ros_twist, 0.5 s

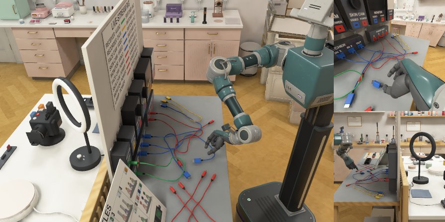R 510 25 68, 60 -6 -80, -10 -99 0, 14, tips 15 26 124, 15 67 125, 6 43 74, -10 40 66, -21 39 59. Base. Camera 950 898 972, -23 -78 -58, -95 30 -3

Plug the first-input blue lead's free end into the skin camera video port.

twist: {linear: {x: 0.015, y: 0.005, z: -0.009}, angular: {x: -0.15, y: 0.01, z: -0.05}}
gripper: {position: 0.010}
thumb: {thumb_x: 0.001, thumb_y: 0.010, thumb_z: -0.001}
index: {index_x: 0.002, index_y: -0.007, index_z: -0.002}
middle: {middle_x: 0.000, middle_y: 0.000, middle_z: 0.000}
ring: {ring_x: 0.000, ring_y: 0.000, ring_z: -0.002}
little: {little_x: 0.000, little_y: 0.000, little_z: 0.000}
cmd_vel: {linear: {x: 0.000, y: 0.000}, angular: {z: 0.000}}
